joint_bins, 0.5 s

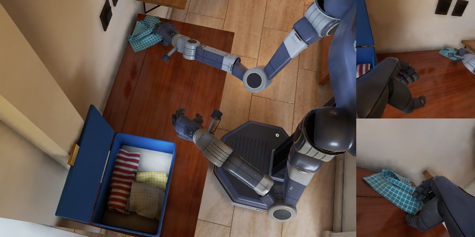R joints -39 42 76 58 -103 -20 68, 664 -291 27, 39 -30 -87, 68 -54 49, 39, tips 15 21 124, 21 74 125, 4 75 125, -12 75 122, -28 77 109. L joints 83 28 -83 118 57 -67 32, 439 119 190, 0 -71 -71, -100 0 0, 40, tips 15 -20 124, 21 -74 125, 4 -74 125, -12 -75 122, -28 -77 109. Torso joints 620. Base. Camera 401 558 1233, 7 -37 -93, -97 -23 2

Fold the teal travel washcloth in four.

146 132 116 113 121 128 135 113 128 126 128 128 128 128 128 128 128 128 128 128 128 128 128 128 128 128 128 128 128 128 106 128 128 128 128 128 128 128 128 128 128 128 128 128 128 128 128 128 128 128
